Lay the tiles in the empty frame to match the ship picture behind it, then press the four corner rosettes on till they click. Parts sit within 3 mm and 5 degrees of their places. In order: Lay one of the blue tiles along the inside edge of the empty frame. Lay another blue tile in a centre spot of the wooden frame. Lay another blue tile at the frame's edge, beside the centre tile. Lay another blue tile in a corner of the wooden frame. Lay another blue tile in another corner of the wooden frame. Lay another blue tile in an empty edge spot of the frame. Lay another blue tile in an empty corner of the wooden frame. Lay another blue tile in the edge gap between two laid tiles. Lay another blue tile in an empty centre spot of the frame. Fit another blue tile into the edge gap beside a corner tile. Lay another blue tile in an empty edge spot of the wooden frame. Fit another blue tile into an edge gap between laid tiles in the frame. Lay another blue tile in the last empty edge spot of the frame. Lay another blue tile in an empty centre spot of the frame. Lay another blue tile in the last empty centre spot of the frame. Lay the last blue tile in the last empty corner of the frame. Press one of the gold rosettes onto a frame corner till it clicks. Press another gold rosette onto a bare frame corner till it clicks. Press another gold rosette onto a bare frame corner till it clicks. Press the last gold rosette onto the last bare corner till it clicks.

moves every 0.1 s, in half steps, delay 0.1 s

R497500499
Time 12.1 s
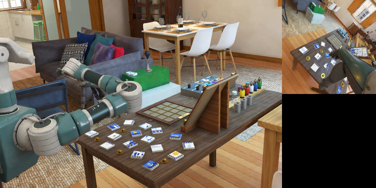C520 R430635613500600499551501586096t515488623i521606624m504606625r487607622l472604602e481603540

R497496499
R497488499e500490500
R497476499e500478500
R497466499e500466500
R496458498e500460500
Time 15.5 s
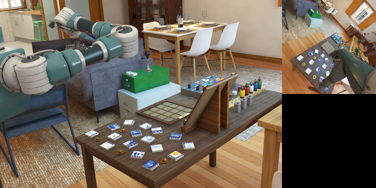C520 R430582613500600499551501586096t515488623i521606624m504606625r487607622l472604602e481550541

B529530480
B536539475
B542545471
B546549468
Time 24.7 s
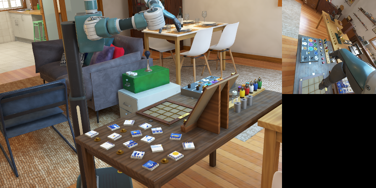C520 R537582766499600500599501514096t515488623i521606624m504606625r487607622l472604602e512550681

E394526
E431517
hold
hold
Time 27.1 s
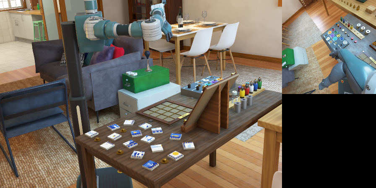C520 R523586782460545580577563503096t515488623i521606624m504606625r487607622l472604602e505564661

R503456497567548584500e464532443
R520454483569550591500e460532445
R536452467570552597500e456534444
R551456449570554600500e452530443
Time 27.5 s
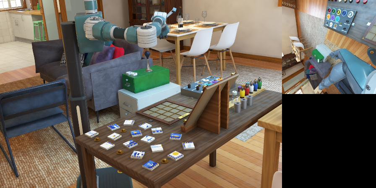C520 R526574781483483597532592522096t515488623i521606624m504606625r487607622l472604602e498570650

R564464431573556599500e447528442
R576476415574556601500e446524446
R581490396577556600500
R583506379578558596500
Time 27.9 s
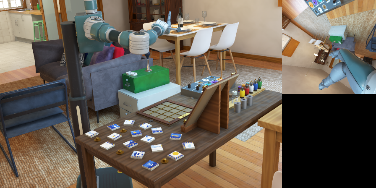C520 R543567764545448572486576563096t515488623i521606624m504606625r487607622l472604602e487574639

R579524365579560592500e441516455
R570540354580560585500e441508458
R556554345581560577500e442502461
R540564339580562569500e442498463
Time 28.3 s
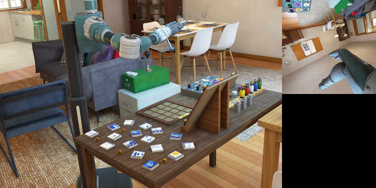C520 R559572738590463524486527595096t515488623i521606624m504606625r487607622l472604602e479575633

R523572338577564561500e444496467
R506576339571566553500e445494472
R491578345567566544500e450490475
R476574353561566536500e453482475
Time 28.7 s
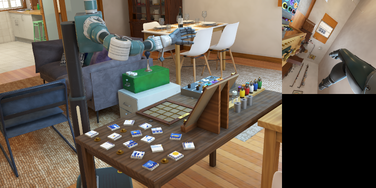C520 R565590699594513468534473590096t515488623i521606624m504606625r487607622l472604602e465574624

R462568362555564528500
R453560373547562522500
R447554386539558515500
R444546402532554512500
